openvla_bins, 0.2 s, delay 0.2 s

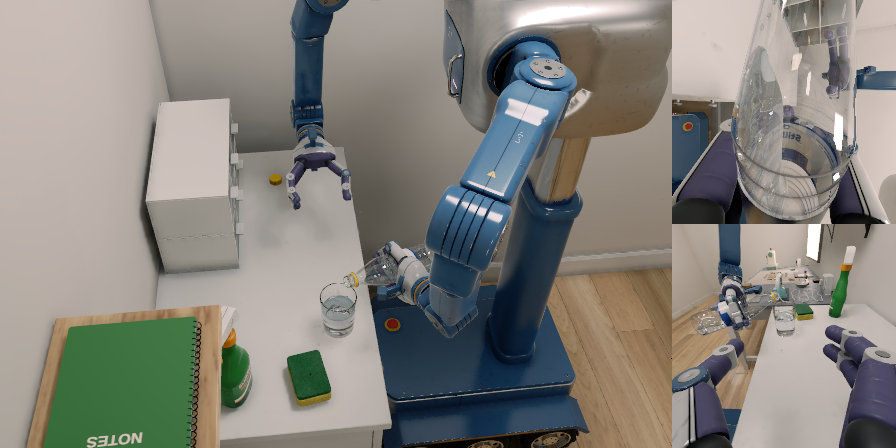R -31 -57 1429, 16 84 -52, -99 11 -11, 90, tips 0 -54 146, 12 53 146, -12 53 147. L 93 68 1381, -47 -37 80, -3 -90 -43, 0, tips 0 6 142, 12 2 142, -12 2 142. Camera 1124, 0 -70 -71

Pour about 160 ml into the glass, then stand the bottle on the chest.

128 128 128 128 128 128 183 128 128 128 128 128 128 128 128 128 126 131 129 121 119 137 0 128 128 128 128 128 128 128 128 128
